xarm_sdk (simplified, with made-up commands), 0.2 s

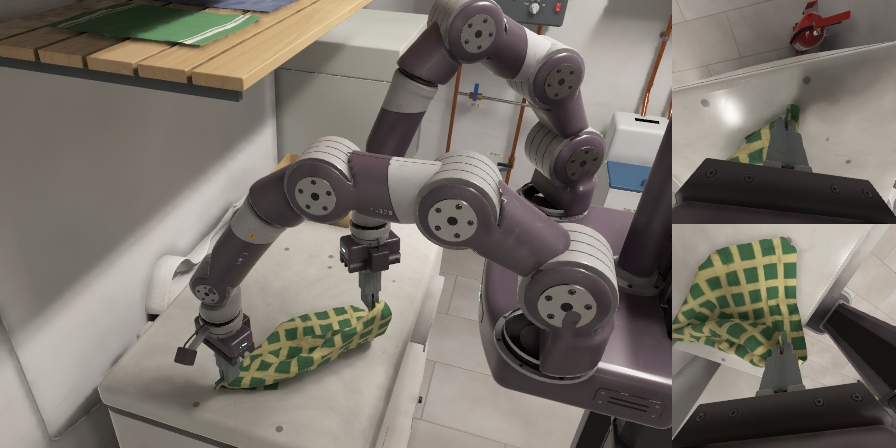R 339 17 158, -8 9 -99, -78 -63 1, 3. L 546 177 52, 2 -7 -100, 93 -37 5, 2. Base. Camera 162 770 812, 26 -80 -54, -95 -32 2
right.set_servo_cartesian([338.9, 16.8, 158.0, 179.7, 7.0, -51.0])
right.set_gripper_position(23)
left.set_servo_cartesian([546.0, 176.8, 51.7, 177.3, 3.1, 68.3])
left.set_gripper_position(20)
base.move(0.0, 0.0, 0.0)

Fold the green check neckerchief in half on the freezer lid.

right.set_servo_cartesian([346.6, 4.2, 149.3, 179.7, 7.0, -51.0])
right.set_gripper_position(1)
left.set_servo_cartesian([545.8, 176.8, 51.7, 177.4, 3.1, 68.2])
left.set_gripper_position(0)
base.move(0.0, -0.2, 0.0)
